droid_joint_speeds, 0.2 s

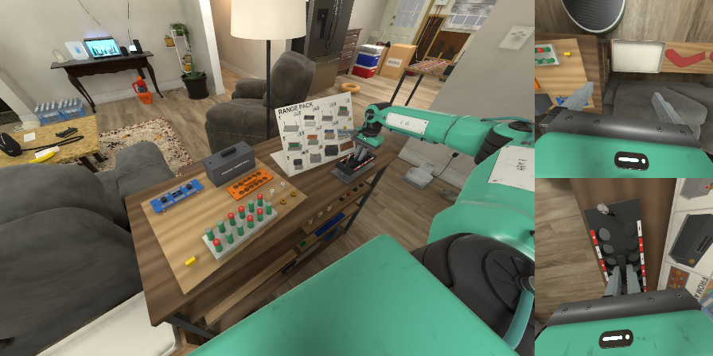R joints 99 80 -114 73 -84 76 -107, 516 -709 77, 0 1 -100, 99 15 0, 11. L joints 151 69 -123 123 120 -101 50, 405 349 366, 0 0 -100, 0 100 0, 110. Torso joints 625. Base. Head -28 45. Camera 126 -39 598, 63 -33 -71, -46 -89 0

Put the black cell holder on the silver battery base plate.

[-0.19, -0.06, -0.03, -0.06, 0.06, -0.21, -0.02, 1.00, 0.00, 0.00, 0.00, 0.00, 0.00, 0.00, 0.00, 0.00, 0.000, 0.000, 0.000, 0.00, 0.00, 0.00]
